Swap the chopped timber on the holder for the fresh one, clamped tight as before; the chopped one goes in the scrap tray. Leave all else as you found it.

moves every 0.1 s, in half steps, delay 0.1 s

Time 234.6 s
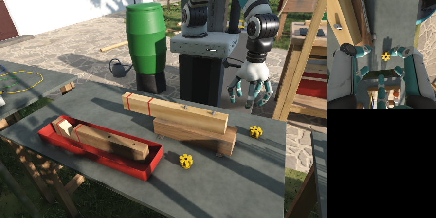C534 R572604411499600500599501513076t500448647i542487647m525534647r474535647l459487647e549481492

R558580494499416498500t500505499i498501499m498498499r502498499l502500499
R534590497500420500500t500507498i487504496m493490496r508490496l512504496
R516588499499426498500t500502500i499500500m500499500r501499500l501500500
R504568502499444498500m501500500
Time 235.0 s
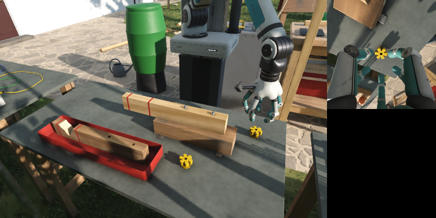C534 R584621409499600501574500567059t500458646i534489645m521528645r479529645l466489645e557491483

R499542503499464498500t500506499i494502499m497495499r503495499l506502499
R499518503499482498500t500502500i502499500m502503500r498502500l498499500
R499506503i502499500l498499500
R499498503498498501500t500499501m503505501
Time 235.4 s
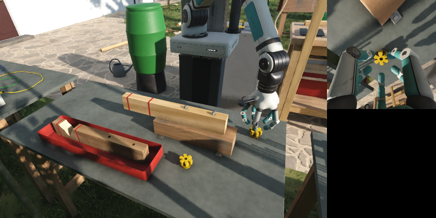C534 R584630409500600500556500583059t500461646i535489646m522529646r478530646l465489646e559496479

Ri503499501l497499501
R499496503500500500500
hold
R498502501
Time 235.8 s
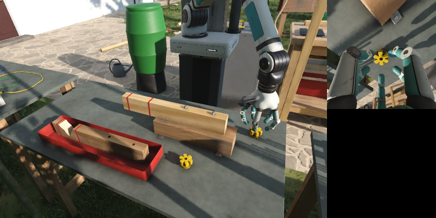C534 R584630409500600500556500583062t500461647i538488647m523532646r477532646l463488646e559496479

R498516501500502500500
R498530501t500502500i498501500m499499500r500499500l502501500
R498538501t500505500i495502500m498497500r502497500l505502500
R499536503t500505500
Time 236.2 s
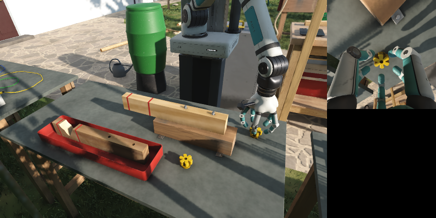C534 R584634409500600500557500582061t500462647i537488647m523531646r477531646l463488647e559499477

R499520503t500505500i495502500m498497500r503497500l505502500
Rt500505500i495502500m498497500r503497500l505501500
Rt500505500i495502500m498497500r502497500l505501500
R499498503t500505500i495501500m498497500r502497500l505501500
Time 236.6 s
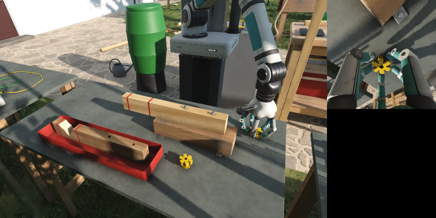C534 R584638409500600500557500582051t500468647i531490647m520528646r480528646l469490647e560502475

Rt500505500i495501500m498497500r502497500l505502500
Rt500505500i495501500m498497500r502497500l505502500
Rt500505500i499500500m498497501r502497501l500501500
Rt500505500m500501500r500501500l499500499
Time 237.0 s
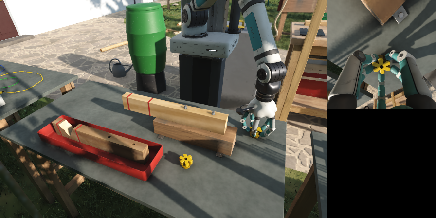C534 R584639409500600500557500582043t500474647i528491647m519525647r482525646l473491647e560502475

Rt500502499i494502498m498497499r502497499l506502498
Rt500506497i488504495m494492496r506492496l512504495
R499496503t500509495i483506492m490486493r510486493l517506493
R499484503t500510495r510486493
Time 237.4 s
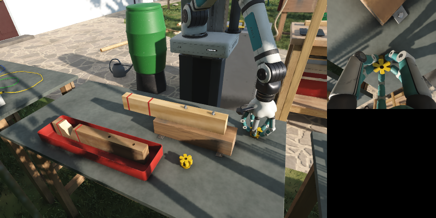C534 R584638409500600500557500582041t500476646i525491647m518525646r482525647l474491646e560502475

R498466501
R498442501500496500500m491487493
R498424504500490500500t500508496i486506493
R498406504500488500500i486507493l514506493
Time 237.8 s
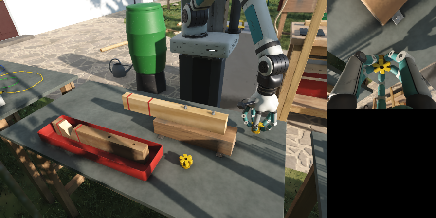C534 R584630409500600500555500584040t500477646i525491646m518525646r482525646l475491646e559498478

R494396502500486500500
R483396499500484500500
R468400499500484500500
R446414494500484500500
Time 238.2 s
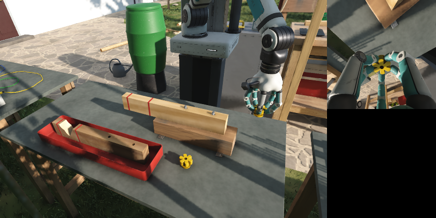C534 R581609409500600500545500589040t500476646i525491646m518525646r482525646l475491646e555487486

R427430490500484500500l514507493
R410454489500486500500
R401474487501486502500
R396488486501484502500
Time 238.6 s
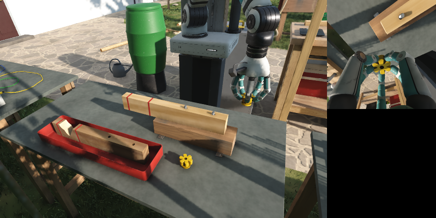C534 R562596406500600500534500594040t500477646i525491646m518525646r482525646l475491646e545480492

R396496486500484500500i487508493r510486492l513508493
R401502487500486500500
R413506490500488500500
R439516494498490501500r509487493
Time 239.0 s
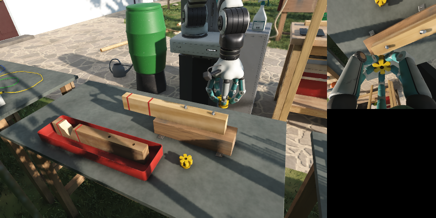C534 R542596402500600500523500597040t500477646i525492646m518525646r483525646l475492646e537481490

R468522499498494501500
R489516502
R497506502
hold
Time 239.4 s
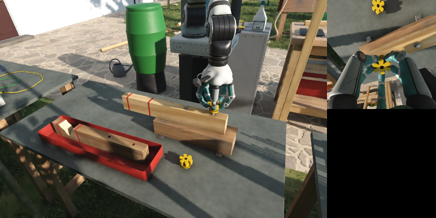C534 R538600402500600500521500598040t500477646i525492646m518525646r482525646l475492646e536482488

hold
R499496503500498500500i487509494
hold
hold
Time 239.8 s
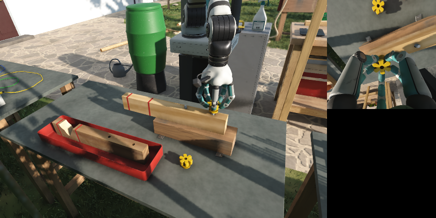C534 R537600402500600500520500598040t500477646i525492647m518525646r482525646l475492646e536482488

R499500503
R501502502
R501504502
R499504503
R498508504t500507497m491486493l512508494
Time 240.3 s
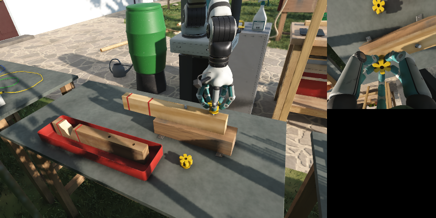C534 R538601402500600500520500598040t500477646i525492647m518525646r482525646l475492646e536483488

R499510503
R499506503
hold
hold
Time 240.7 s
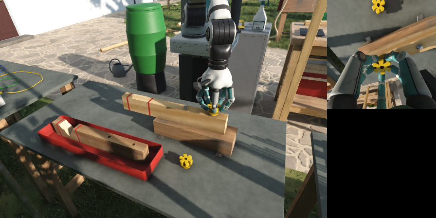C534 R538602402500600500520500598040t500476646i525492647m518525646r483525646l475492646e536483487

R500500504500544500500
R499500503500588500500
R499500503500608500500t500507497i488510493r510486492l512509494
R500500504500610500500
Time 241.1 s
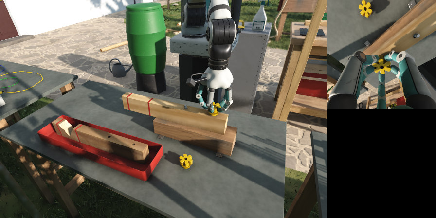C534 R537602402500600500565500576040t500476646i525491647m518524646r483525646l475492646e536483487

R500500504500610500500r509486493
R500500504500608500500
R500500504500608500500
R500500504500608500500
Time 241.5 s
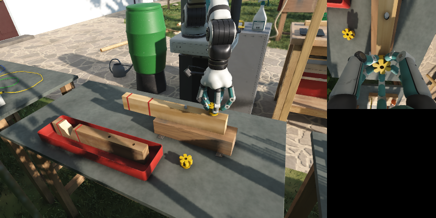C534 R537603402500600500599500516040t500476646i526491647m518524646r483525646l475492646e536483487

R501500502500608500500
R501500502500608500500
R501500502500608500500
R501500502500608500500t500506497i488511494m489487493l512508494
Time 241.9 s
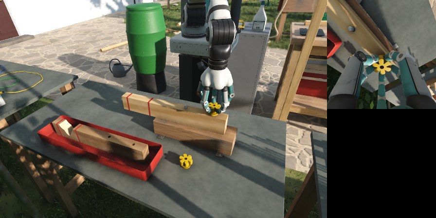C534 R537603402500600501581501441040t500476646i526491647m518524646r483525646l475492646e536483487

R501500502500608500500
R501500502500608500500
R501500502498608501500
R500500500498608501500
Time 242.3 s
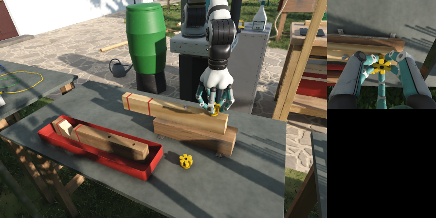C534 R538603402500600501515501401040t500476646i526491647m518524646r483525646l475492646e536483487

R500500500499608498500
R500500500499610498500
R500500500500610500500
R498500501500608500500
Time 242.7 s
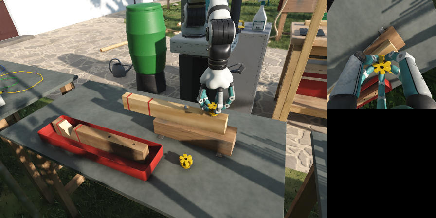C534 R538603402500600500439500421040t500476646i525492647m518524646r483525646l475492646e536483487

R498500501500608500500
R498500501500608500500
R498500501500608500500
R498500501500608500500
